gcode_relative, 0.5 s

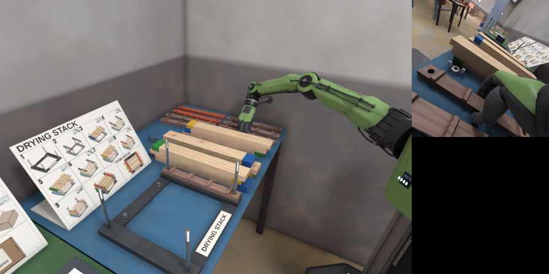R 368 -630 15, 0 1 -100, 64 77 1, 39, tips 15 20 125, 24 74 126, 6 74 126, -10 40 66. Base. Camera 742 410 609, -14 -86 -50, -99 15 3

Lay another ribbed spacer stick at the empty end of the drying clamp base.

G91 G1 X0.0 Y0.0 Z0.0 A0.0 B0.0 C0.0 S15.0
M100 (thumb) -0.1 6.9 0.0
M100 (index) 0.0 -9.1 0.1
M100 (middle) 0.0 -8.4 0.0
